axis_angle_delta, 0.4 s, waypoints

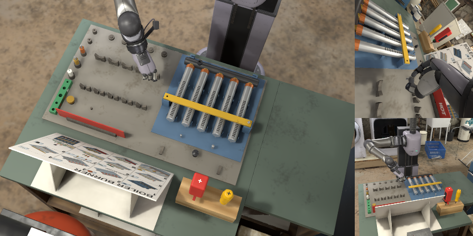R 453 -215 106, -2 3 -100, 71 71 1, 0, tips 15 31 91, 15 47 92, 5 38 53, -8 36 47. Base. Camera 1071 61 1344, -37 -11 -92, -33 94 3

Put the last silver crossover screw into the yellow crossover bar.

position: 3.3 6.4 -1.0; rotation: 0.77 -0.63 -0.03 0.4; gripper: 0.0; thumb: 0.0 0.6 -0.3; index: 0.1 -0.5 -0.3; middle: 0.0 0.0 0.0; ring: 0.0 0.0 0.1
base: 0.0 0.0 0.0
